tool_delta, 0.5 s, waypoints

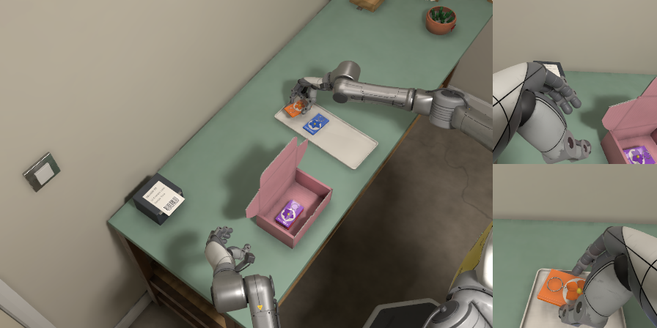R 149 1446 1212, -39 87 -31, -57 4 82, 29, tips 13 18 134, 16 80 135, 7 47 79, -11 43 70. L -58 1282 604, 45 67 59, 80 0 -60, 48, tips 13 -19 134, 25 -83 135, 6 -83 135, -11 -84 131. Base. Camera 1500, -2 83 55, 100 3 0

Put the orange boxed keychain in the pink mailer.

R537393475505501491484t500515498i501487498m500500494r500500494 L501501500500500500499t500500500i500500500m500500500 B500500500
